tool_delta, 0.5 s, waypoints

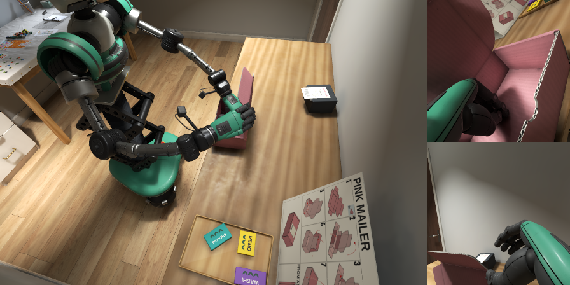R 57 533 548, 42 40 82, 81 -56 -14, 41, tips 15 19 124, 21 75 125, 4 75 125, -13 76 122, -27 77 109. L 57 776 710, 13 98 -14, -61 19 77, 0, tips 14 -54 117, 24 -48 125, 4 -47 124, -13 -51 122, -27 -53 109. Base. Camera 1591, -4 79 62, 100 6 0

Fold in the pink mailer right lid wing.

R495502494501500501501t500500500i500500500m500500500r500500500l500500500 L499507514497500500500t494511503i502495501m499497502r500500500l500500500 B500500500
